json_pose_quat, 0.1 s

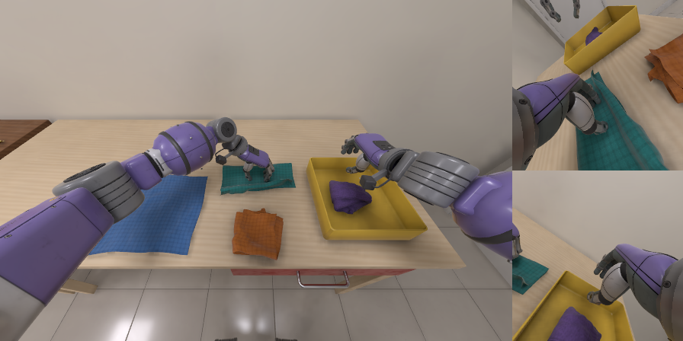R 517 -260 954, 42 0 -91, 91 1 42, 39, tips 15 20 124, 21 74 125, 4 74 126, -12 75 121. L 565 -5 816, 0 0 -100, -4 100 0, 41, tips 15 -19 124, 21 -75 126, 4 -75 125, -13 -74 122. Base. Head 0 48. Camera 171 0 1292, 67 0 -74, 0 -100 0
{"right": {"position": [0.517, -0.260, 0.954], "rotation": [0.153, 0.687, 0.693, 0.155], "gripper": 0.039, "thumb": [0.015, 0.020, 0.124], "index": [0.021, 0.074, 0.125], "middle": [0.004, 0.074, 0.126], "ring": [-0.012, 0.075, 0.121]}, "left": {"position": [0.565, -0.005, 0.816], "rotation": [0.001, -0.020, 1.000, 0.000], "gripper": 0.041, "thumb": [0.015, -0.019, 0.124], "index": [0.021, -0.075, 0.126], "middle": [0.004, -0.075, 0.125], "ring": [-0.013, -0.074, 0.122]}, "base": [0.000, 0.000, 0.000], "head": [0.002, 0.837]}

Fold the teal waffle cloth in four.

{"right": {"position": [0.518, -0.260, 0.954], "gripper": 0.040, "thumb": [0.015, 0.019, 0.124]}, "left": {"position": [0.565, -0.004, 0.812], "rotation": [0.000, -0.020, 1.000, 0.003], "gripper": 0.019, "thumb": [0.016, -0.036, 0.121], "index": [0.021, -0.066, 0.124], "middle": [0.004, -0.070, 0.124], "ring": [-0.013, -0.069, 0.122]}}
